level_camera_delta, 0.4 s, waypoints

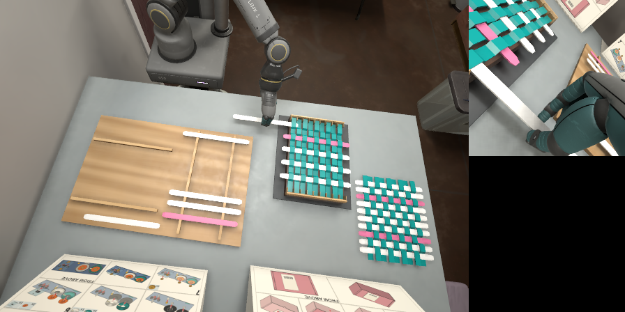R 133 652 354, 0 100 0, -13 0 -99, 5, tips 13 27 104, 13 52 105, 5 37 61. Base. Camera 690, 4 94 33, 100 -5 0

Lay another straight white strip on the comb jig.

R522502496500501500498t500502500i500498500m500500500 B500500500
